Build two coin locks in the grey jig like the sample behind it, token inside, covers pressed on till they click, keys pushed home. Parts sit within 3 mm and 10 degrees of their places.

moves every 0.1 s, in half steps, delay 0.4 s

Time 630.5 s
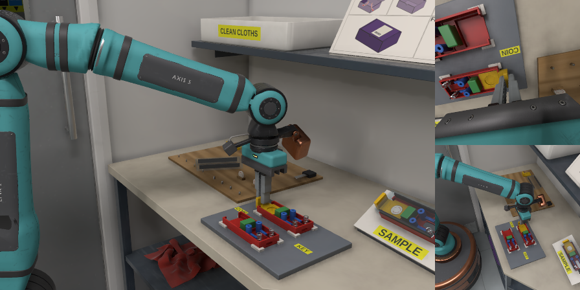C518 R527615494500600500445500583016

R498492500
R498488500
R498478500
R498468501500502500500
R495466511500506498500
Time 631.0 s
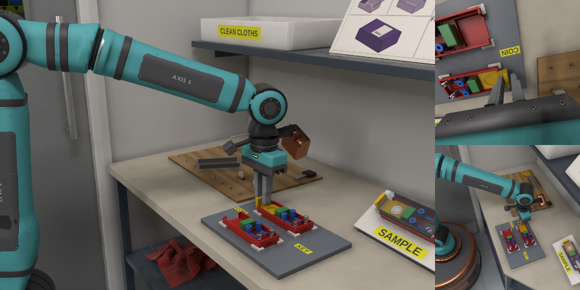C518 R528615494500600500444500583015

R494472525500510498500
R489484555503522497500
R485492585505536495504
R478496614506548493500
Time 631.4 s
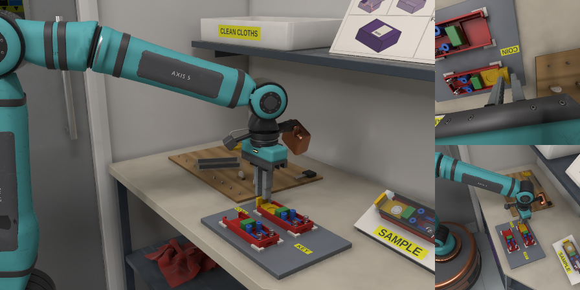C518 R527610494500600500445500584015

R476498630508556494500
R474498638510558494500
R476498640510560494500
R476498640512560495500
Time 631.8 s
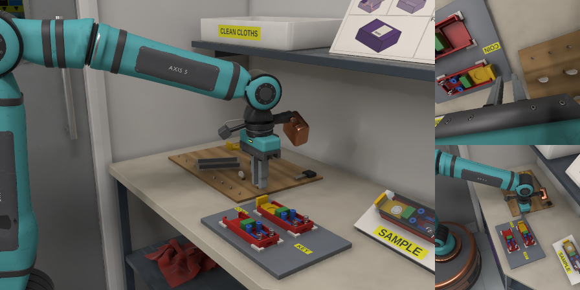C518 R525608508503600502463499593019

R475498642512560495500
R473498642514560495500
R473498642514560495500
R475498642515560498500
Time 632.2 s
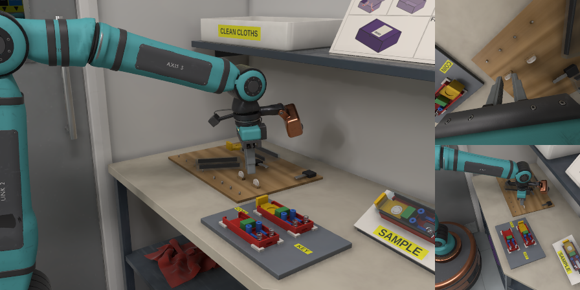C518 R521608533508600505500495600019

R476498640515560498500
R476500640517560498500
R476498640517558498500
R476500640518558500500
